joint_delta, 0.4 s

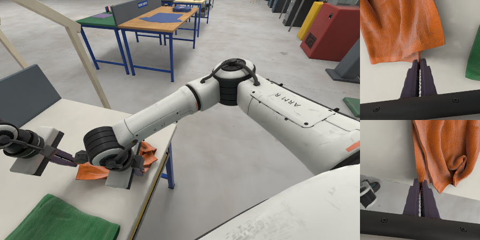R joints 85 7 -102 101 -109 87 37, 407 3 872, 21 -12 -97, 83 -49 24, 5. L joints 77 47 -89 93 -104 68 -73, 543 216 871, 21 -13 -97, -83 51 -25, 4. Torso joints 392. Base. Head -24 46. Camera 144 -33 1362, 64 -29 -72, -41 -91 0

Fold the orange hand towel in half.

R549524551532542532506495 L552493525510519555492496 B500500500
